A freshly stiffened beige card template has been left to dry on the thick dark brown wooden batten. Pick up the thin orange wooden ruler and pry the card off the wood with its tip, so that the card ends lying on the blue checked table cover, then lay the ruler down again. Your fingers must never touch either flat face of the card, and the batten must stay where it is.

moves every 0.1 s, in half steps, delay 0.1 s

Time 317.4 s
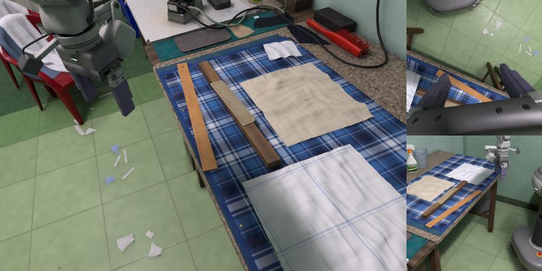C547 R441587355500600500415500552094e423471296

hold
R504504506500498500500
R510510514500494500493
R524522532500486500500
R538538553500476500487
R554554573500468500500
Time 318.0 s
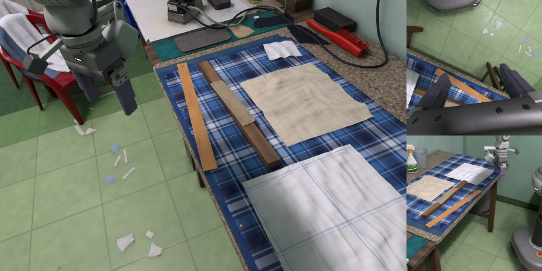C547 R442588357500600500413500550094e424472298

R565566590500460500481
R573572597500456500500
R577574603502454501494
R577576603502454501500
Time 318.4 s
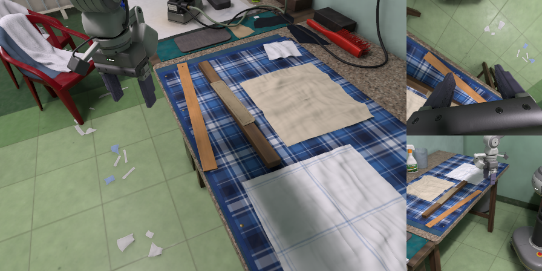C547 R451597369500600499405500533075e432483309

R578576606503454499494
R578576606503454499500
R578576606503454499495
R574580600503456499500
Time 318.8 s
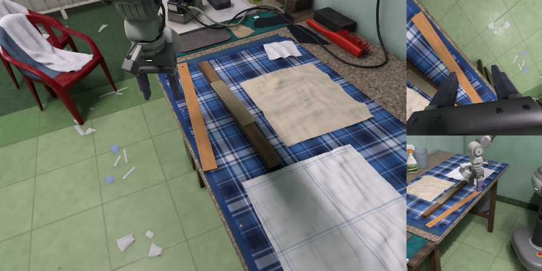C547 R463609386500600499400500509063e441501321

R568582592503458499500
R556584574503466499500
R540584553503476499500
R525576531503486499500
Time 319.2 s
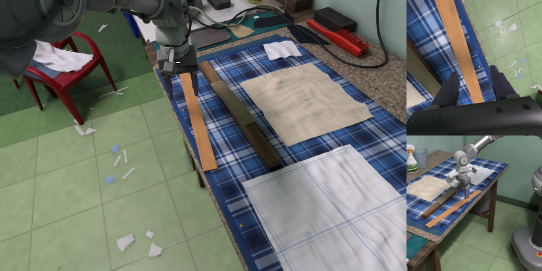C547 R473621400500600499401500486058e448526329

R512560515
R504540508
hold
hold
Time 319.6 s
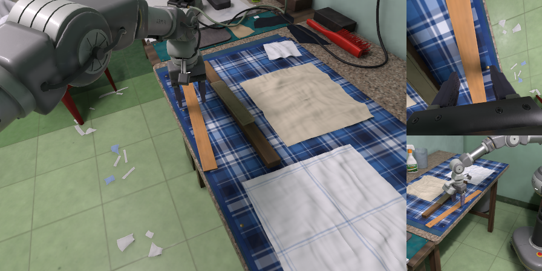C547 R476631404500600499402500480058e448540331

hold
hold
R502506501
R504512500
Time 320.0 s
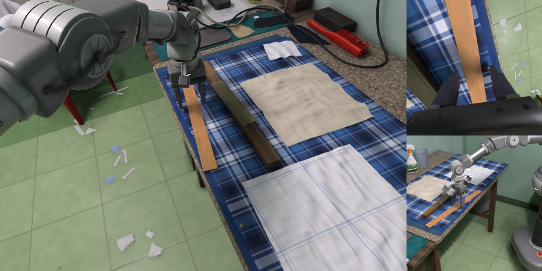C547 R476632404500600500402500480058e448541331

R504518500
R503520499
R500518500
R500514500
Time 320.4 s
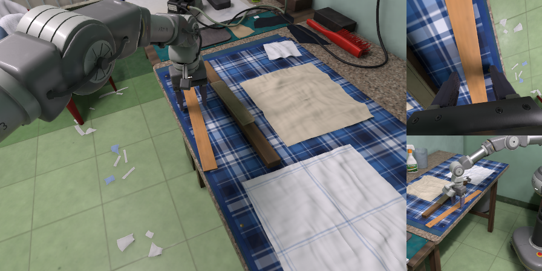C547 R477635404500600500402500480058e448544331

hold
hold
hold
R500500500500500500460
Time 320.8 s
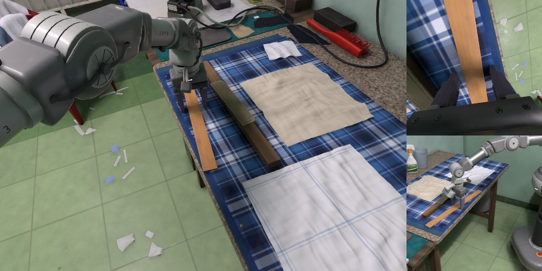C547 R477636404500600500402500480058e448546332

R500500500500500500460
R500500500500500500460
R498500499500500500460
R498500499500500500465
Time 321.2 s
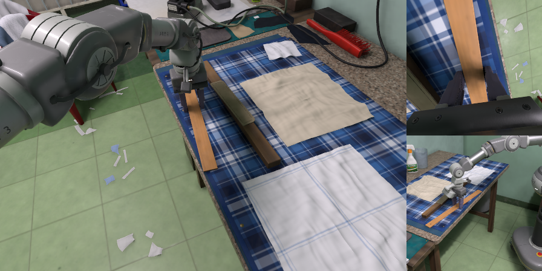C547 R477637404500600500402500480035e448546332

hold
hold
hold
hold
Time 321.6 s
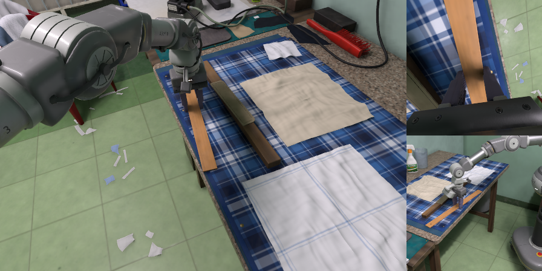C547 R477637404500600500402500480035e448546332

hold
R500488500
R503474499
R512452492500498500500
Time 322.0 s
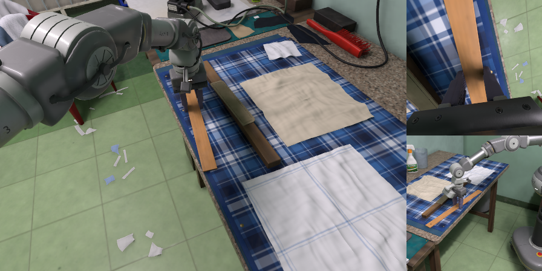C547 R477637404500600500402500480035e448546332

R525438479501496498500
R551438461501492498500
R575446442500488496500
R600462426500486496500
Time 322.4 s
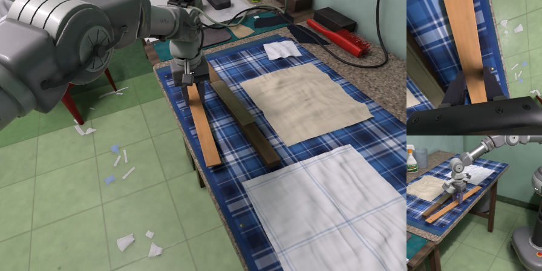C547 R480629402501600500402501478035e450537330

R612474416498484495500
R621482411498482493500
R624486407498480493500
R624488407498480493500
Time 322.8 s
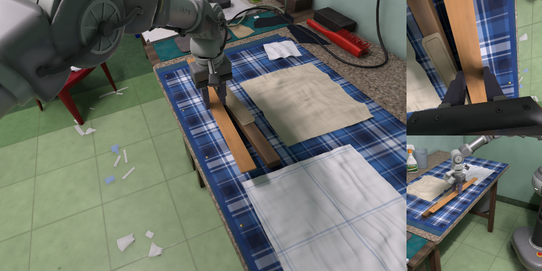C547 R496624391503600500405503470035e459528323

R623488409498480493500
R625488412500482494500
R624488414501482492500
R622488413501482492500
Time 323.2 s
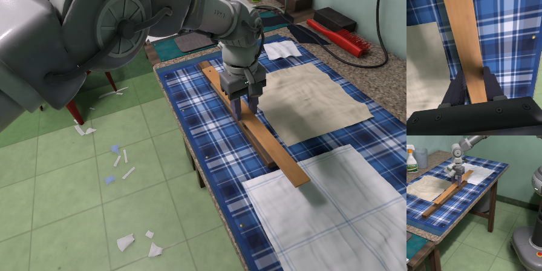C547 R515622377507600500409507460035e468525315

R622488413501480492500
R621488415501480492500
R621488415501480492500
R621488417501480492500
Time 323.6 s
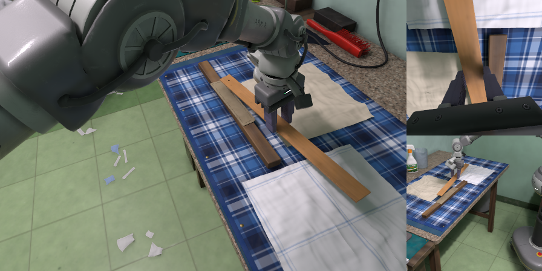C547 R534621364511599502414510451035e477525306

R618488418501480492500
R615492421500482494500
R609496425502482494500
R590510437502486494500
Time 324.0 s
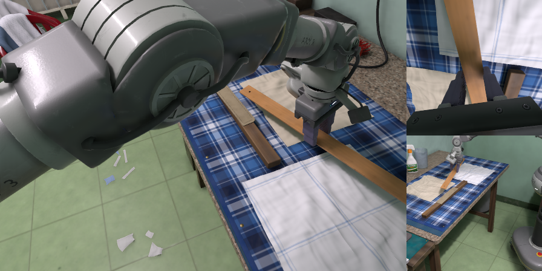C547 R552619351514599504420514442035e484530298

R568526450502488494500
R540544468
R520554482
R505550491
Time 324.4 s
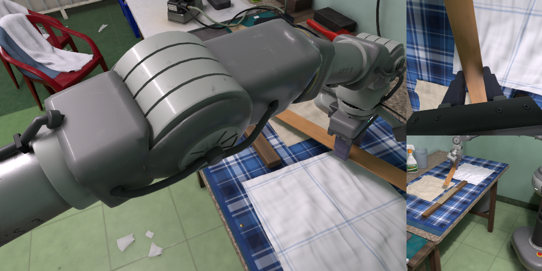C547 R565622343516599506424516437035e489539293

R499538497
hold
R498510499
hold
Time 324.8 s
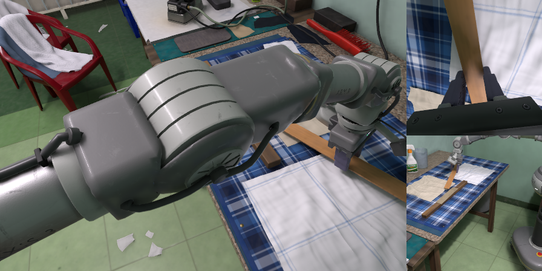C547 R565629342517598506425516436035e489544293

hold
hold
R500498500
hold
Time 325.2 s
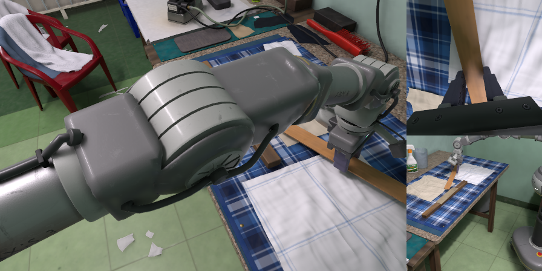C547 R565629342517598506425517436035e489544293

hold
R488500493
R477500487
R471498485
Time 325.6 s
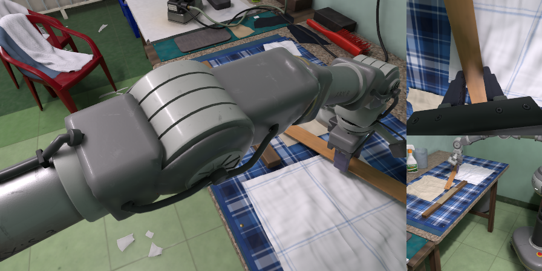C547 R565629342517598506425516436035e489544293

R475494486
R482486491
R491480497
R496476499
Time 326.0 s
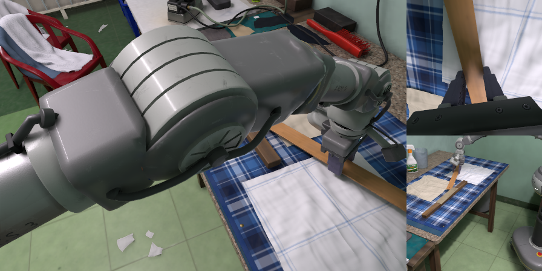C547 R561629340517598506425517436035e489535291

R498478499
R491484497
R483490494501500498500
R475484486502502488500
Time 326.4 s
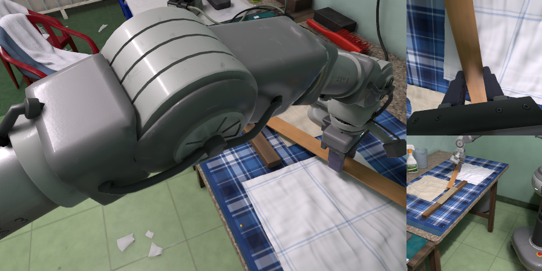C547 R561626340517598506425517436035e489532291

R465474479503504475500
R441464469505504463500
R416460469505504459500
R402462487505502457500
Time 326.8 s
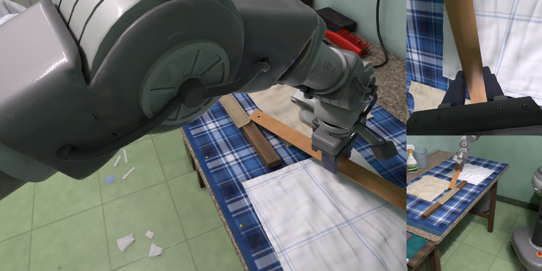C547 R556623337527596507426525438035e485519291

R403468515502502460500
R412478548499502468500
R423488576499502478500
R435496595
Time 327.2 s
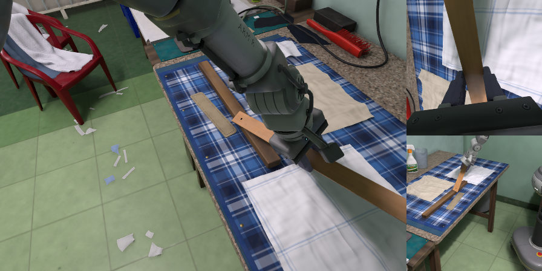C547 R542618338546588509432542440035e466503305

R448500606
R456498614
R463494616
R472492615
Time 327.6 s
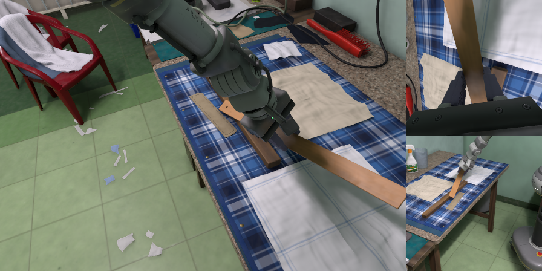C547 R533617353551586509434545440035e454506317

R477488613
R474488610
R468484603
R459478600
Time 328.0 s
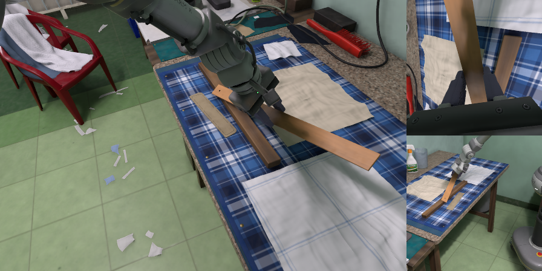C547 R529616370551586509434545440035e451511322

R455470592
R467474567
R480482537
hold
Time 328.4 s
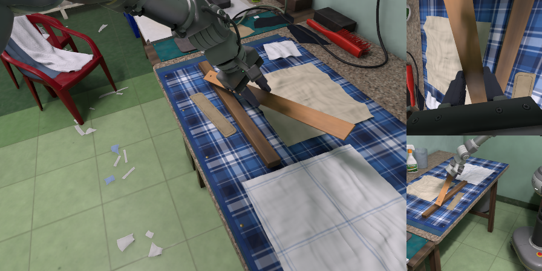C547 R522613385551586509434545440035e447515325

R497496503
R497498501
hold
R498500499
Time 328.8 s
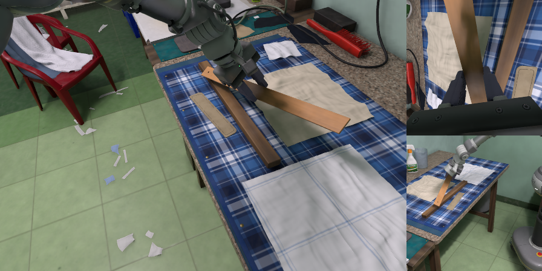C547 R522612386551586509434545440035e447516326

R487504500500502504500
R472508500498506510500
R444518501497512520500
R420528502496516528500
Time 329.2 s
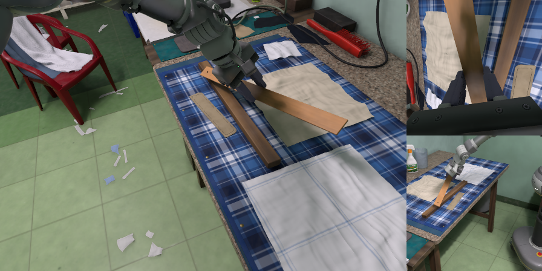C547 R520612387549587509433544441035e447516326

R396538504497520537500
R383542505497520542500
R374542506498522546500
R374542506498522546500
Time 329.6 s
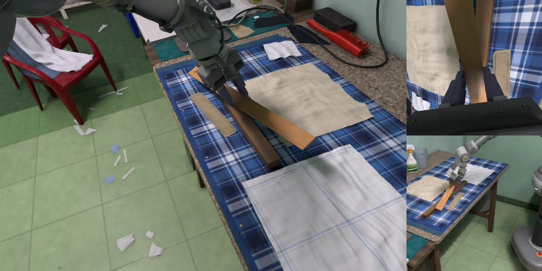C547 R506617387535594503421531447035e447516326

R376542507500520547500
R385544506500518545500
R404552505501514537500
R430558504501510526500
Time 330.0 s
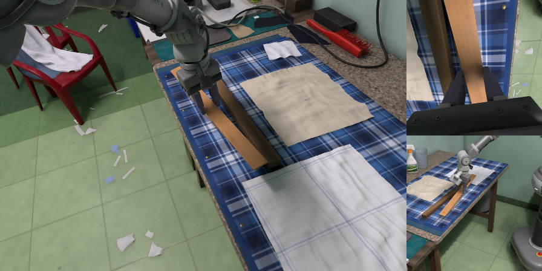C547 R488624388512599500411511456035e448518326

R459560502501506515500
R480554501
R492540499
R498526499500500500510
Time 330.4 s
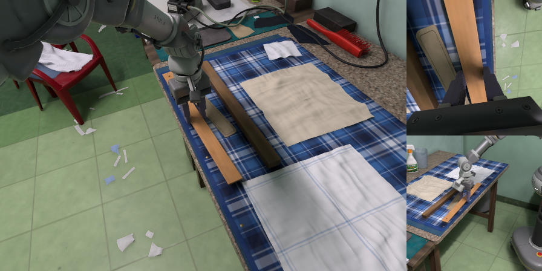C547 R479633389501600500408500460035e450524327

R500514500500500500509
R500506500
hold
hold
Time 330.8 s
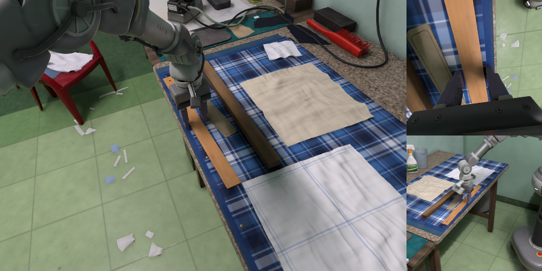C547 R479637389500600500408500460045e450526328

hold
hold
hold
hold
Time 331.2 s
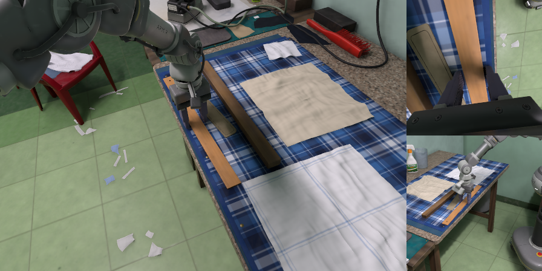C547 R479637389500600500408500460044e450526328

R500486500
R500470500500500500509
R500438500
R500408500500500500532
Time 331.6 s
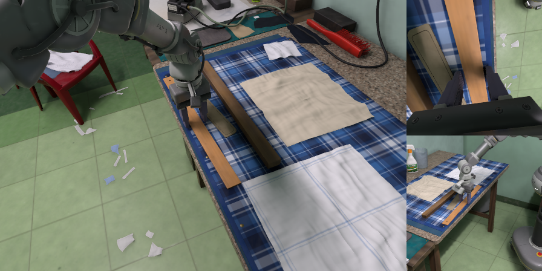C547 R479635389500600500408500460044e450525327

R500384500
R500374500500500500540
R499390497500500500521
R499416497
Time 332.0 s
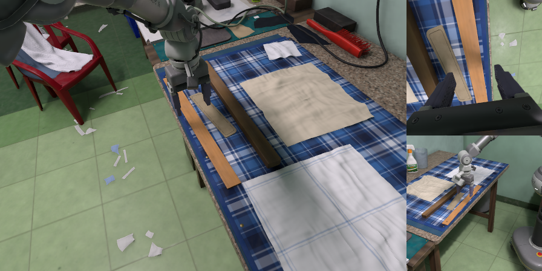C547 R479620389501600500408501460083e449515324

R499450497
R500474500
hold
hold
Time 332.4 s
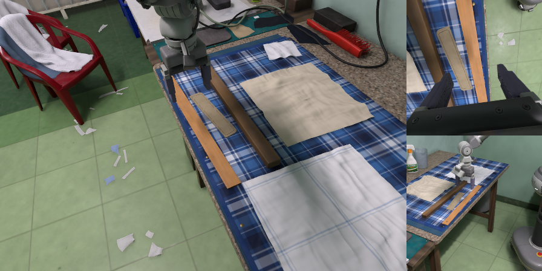C547 R479610389501600500408501460084e448508322

hold
hold
hold
hold
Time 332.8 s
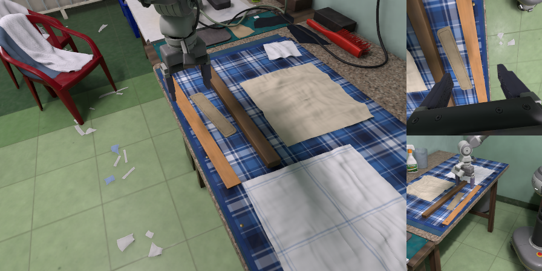C547 R479609389500600500408500460084e448508322

hold
hold
hold
hold
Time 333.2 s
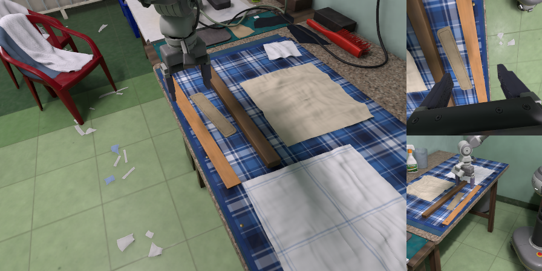C547 R479609389500600500408500460084e448508322

hold
hold
hold
hold
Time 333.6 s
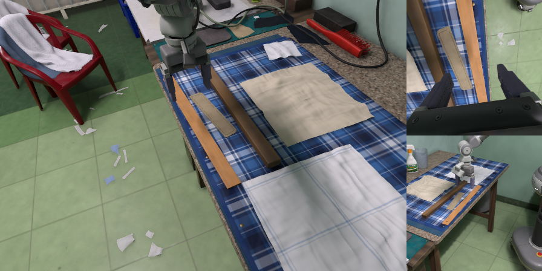C547 R479609389500600500408500460084e448508322

hold
hold
hold
hold
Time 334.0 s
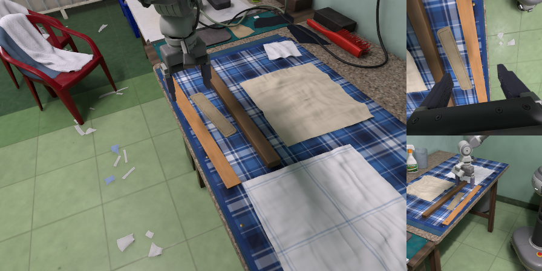C547 R479609389500600500408500460084e448508322

done
